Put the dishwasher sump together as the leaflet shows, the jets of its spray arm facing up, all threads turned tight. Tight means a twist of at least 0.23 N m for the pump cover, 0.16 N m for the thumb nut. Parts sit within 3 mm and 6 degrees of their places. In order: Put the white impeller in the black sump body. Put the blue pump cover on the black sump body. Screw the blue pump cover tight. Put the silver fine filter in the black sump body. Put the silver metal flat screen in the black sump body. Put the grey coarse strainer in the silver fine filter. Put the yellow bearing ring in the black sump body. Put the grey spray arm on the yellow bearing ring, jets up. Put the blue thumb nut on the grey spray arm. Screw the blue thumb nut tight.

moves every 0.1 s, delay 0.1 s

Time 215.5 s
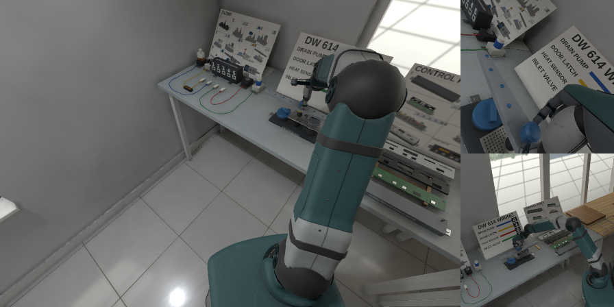C551 R579626429500600500529500596021t514521624i515572626m507543571e551542322

Rm500500502
Rt501500500m500501502
R500500501t501495500i500505500
R501502506t500492500i500508500
R502503511
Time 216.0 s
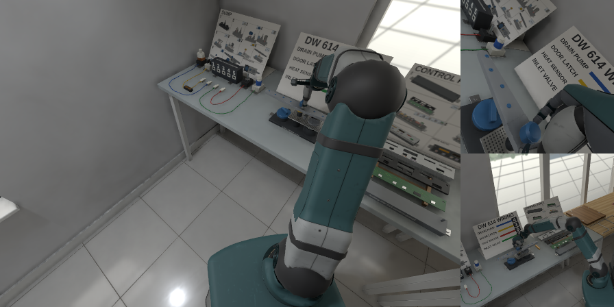C551 R579626430500600500529500596027t515518624i515576626m507544574e551542323

R499503516500499500500
R494501518500498500500
R494500519t501501500
R499500519501499500500t502506500
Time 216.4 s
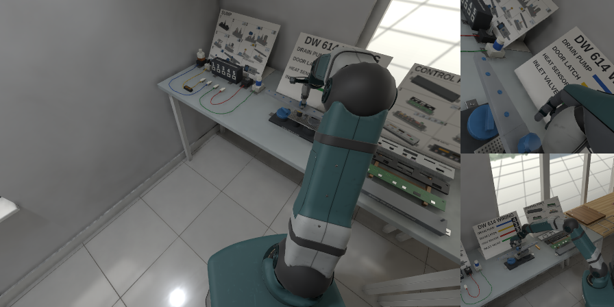C551 R578627436500600499527501596041t513506624i515580626m507544574e551546328

R506500516t501511500
R512500512501501500500t498514500
R516500506501502500500t493515500
R517501499500502500500t491512500
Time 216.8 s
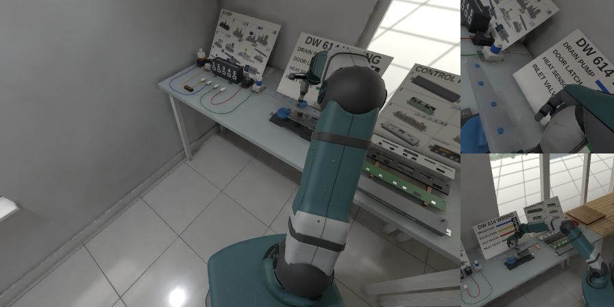C551 R580627441499600500528500596036t526511624i515580626m507544574e554549331

R514501491500502499500t488506500
R508501486t489499500
R499500484t491496500
R493501485t494493500
